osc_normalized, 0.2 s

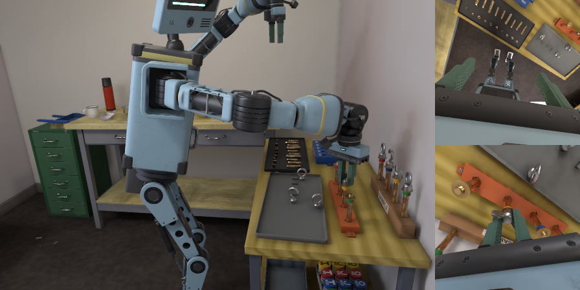R 540 -458 116, 0 0 -100, -45 89 0, 21. L 453 26 536, 1 0 -100, 0 -100 0, 110. Base. Camera 72 -1334 558, 8 95 -31, 99 -10 -6

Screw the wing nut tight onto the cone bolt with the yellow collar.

[0.000, 0.000, 0.000, -0.005, -0.002, -0.005, 1.00, 0.000, 0.000, 0.000, 0.000, 0.000, 0.000, -1.00, 0.000, 0.000, 0.000]
